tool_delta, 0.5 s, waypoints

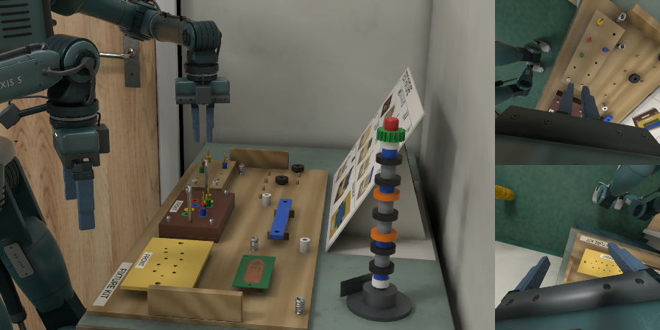R -236 380 970, -1 100 0, -37 -1 93, 110. L -91 424 1495, 1 100 0, 99 -1 12, 16. Base. Camera 557, 0 31 95, 100 -1 0

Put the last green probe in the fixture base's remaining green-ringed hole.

R500500500 L551499547500500500500 B500500500
